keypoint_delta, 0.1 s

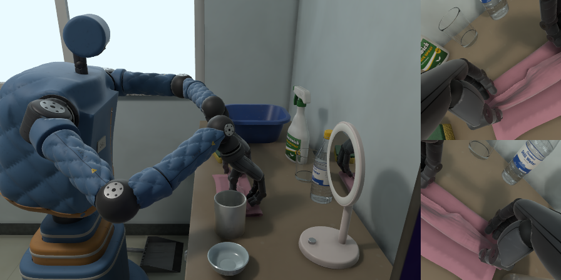R 92 498 813, -18 98 0, 98 18 10, 28, tips 17 25 124, 26 69 125, 6 69 125, -15 70 121. L 77 500 971, -19 98 -2, -98 -19 -9, 27, tips 17 -25 124, 25 -69 125, 6 -69 124, -15 -69 121. Camera 536, 0 38 93, 100 0 0

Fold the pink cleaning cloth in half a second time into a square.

R489500503478494495514503497t500491500i501509500m500509500r499509500 L492499496473492501510503507t500509500i501491500m500491500r499491500
